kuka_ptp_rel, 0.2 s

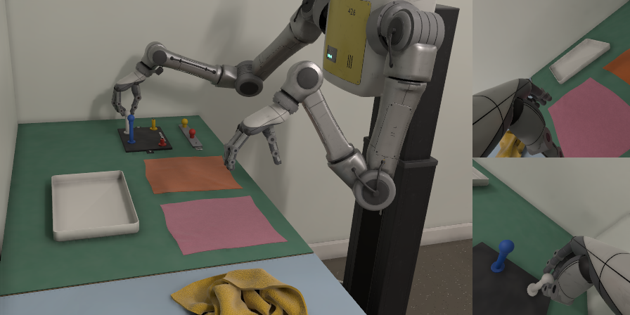R joints 19 37 8 84 37 -71 -5, 650 -557 891, 0 0 -100, 100 1 0, 16, tips 16 35 134, 26 67 136, 6 66 135, -11 60 131. L joints 6 6 -22 144 -8 -113 20, 445 197 990, 0 0 -100, -100 0 0, 104, tips 9 10 133, 25 -112 135, 6 -113 135, -11 -113 131. Torso joints 811. Base. Camera 880 1317 1477, -31 -88 -37, -95 31 5

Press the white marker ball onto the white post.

R: PTP_REL {A1 -0.05, A2 -0.01, A3 0.00, A4 0.11, A5 -0.03, A6 -0.03, A7 0.05}
R: GRIP(2.9)
R: SET_thumb({thumb_x -3.0, thumb_y -31.0, thumb_z 12.0})
R: SET_index({index_x 4.3, index_y 21.6, index_z 7.8})
R: SET_middle({middle_x 0.5, middle_y 9.4, middle_z 4.1})
L: PTP_REL {A1 -0.07, A2 0.02, A3 0.03, A4 0.05, A5 0.03, A6 0.04, A7 -0.01}
